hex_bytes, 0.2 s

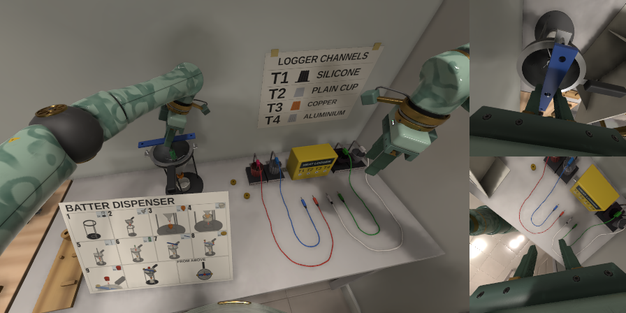R 320 333 292, -8 100 4, 44 0 90, 44. L -217 415 460, -44 89 -12, 24 -2 -97, 24. Base. Head 0 47. Camera 1538, 0 73 68, 100 0 0

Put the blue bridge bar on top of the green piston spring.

8008008008008008009A68447FC874800800800CFE800800800800800
